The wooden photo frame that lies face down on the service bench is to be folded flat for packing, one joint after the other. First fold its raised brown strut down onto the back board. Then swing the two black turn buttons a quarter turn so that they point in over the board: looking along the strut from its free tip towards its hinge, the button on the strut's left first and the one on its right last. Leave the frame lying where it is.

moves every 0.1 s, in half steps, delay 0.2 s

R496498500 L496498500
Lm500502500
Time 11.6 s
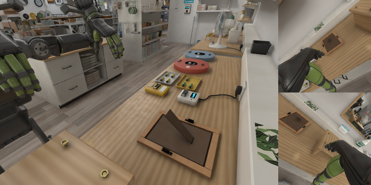C531 R427536330500600501584500446096t515488623i521606624m504606625r487607622l472604602e372487273 L465540401499600500416499555096t515512623i521394624m504394625r487393622l472396602e431535474

Li498500500m500519499r500511501l500502501
R498498498 L498496498i496500500m500544485r500542494l502524507
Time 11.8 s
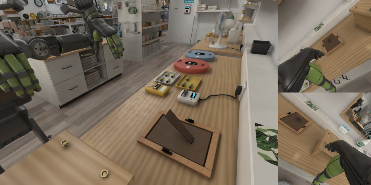C531 R427536330500600501584501446096t515488623i521606624m504606625r487607622l472604602e372487273 L465540401499600500416499555096t515512623i521394624m504394625r487393622l472396602e431535474

Li495500500m501556462r502564467l506554496
Lm502542456r503552448l507562468
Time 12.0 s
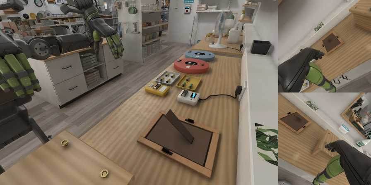C531 R427536330500600501584501446096t515488623i521606624m504606625r487607622l472604602e372487273 L465540401499600500416499555096t515512623i520394624m504405625r488400622l472397603e431535474

Li498500500m502519468r502524453l504538454
Lm501504487l502512463
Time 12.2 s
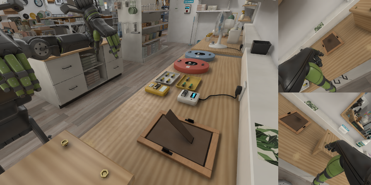C531 R427536330500600501584501446096t515488623i521606624m504606625r487607622l472604602e372487273 L465540401499600500416499555073t515512623i516395624m505452592r489457592l477449598e431534474

Lm501501494l500499483
Lm500500495r500500498
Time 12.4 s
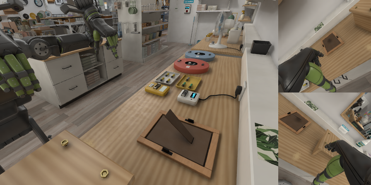C531 R427536330500600501584501446096t515488623i521606624m504606625r487607622l472604602e372487273 L465540401499600500416499555071t515512623i516395624m506457579r490460569l478461566e431535474

Lr500500498
Lr500500499l501500499
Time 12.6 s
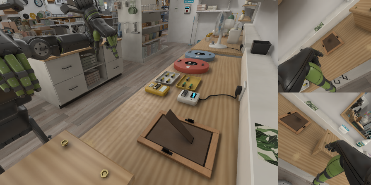C531 R427536330500600501584501446096t515488623i521606624m504606625r487607622l472604602e372487273 L465540401499600500416499555072t515512623i516395624m506457576r490460567l478461561e431535474

Le506512496
L498498500
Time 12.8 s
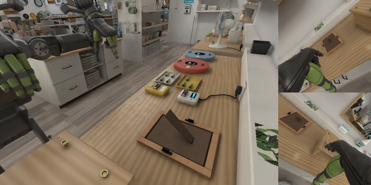C531 R427536330500600501584501446096t515488623i521606624m504606625r487607622l472604602e372487273 L465540401499600500416499555072t515512623i516394624m506457574r490460566l478461560e431535474

L498498500e510518492
Le514524488
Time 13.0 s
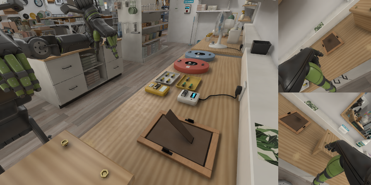C531 R427536330500600501584501446096t515488623i521606624m504606625r487607622l472604602e372487273 L466540401499600500416499555072t515512623i516394624m506457574r490460566l479461560e432536474

Le514522488
Le516520484
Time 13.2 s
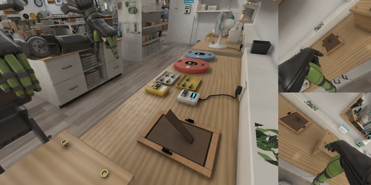C531 R427536330500600501584501446096t515488623i521606624m504606625r487607622l472604602e372487273 L466540401499600500416499555072t515512623i516394624m506457574r490460566l479461560e433538472

L496498500t500498501i500502501e518528482
L500498498t500488501i500511501e516520482
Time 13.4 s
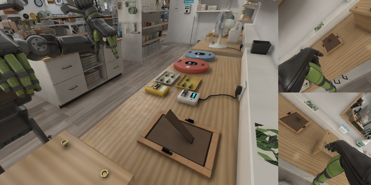C531 R427536330500600501584501446096t515488623i521606624m504606625r487607622l472604602e372487273 L466540401499600500416499555072t515512623i516394624m506457574r490460566l479461560e435540471

L506498492500498500500e512508488
L516498484t500487501i500514501e504486498
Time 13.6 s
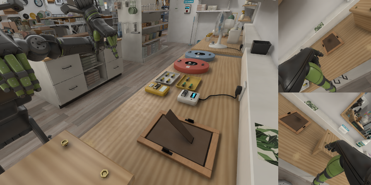C531 R427536330500600501584501446096t515488623i521606624m504606625r487607622l472604602e372487273 L466540401499600500416499555067t515510624i516398625m506457574r490460566l479461560e437542469

L529500475500498498500i499513500e498468508
L543502469498498498500t500494498i500513500e520494482
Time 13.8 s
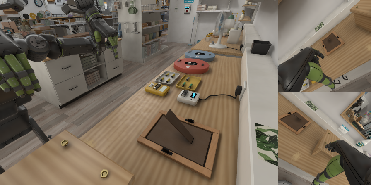C531 R427536330500600501584501446096t515488623i521606624m504606625r487607622l472604602e372487273 L467540400499600500416499554055t515501626i516405625m506457574r490460566l479461560e437542468

L553504459498496498500t500491500i500511500e547524453
L565508447498496498500t500489500i500512500e551522443
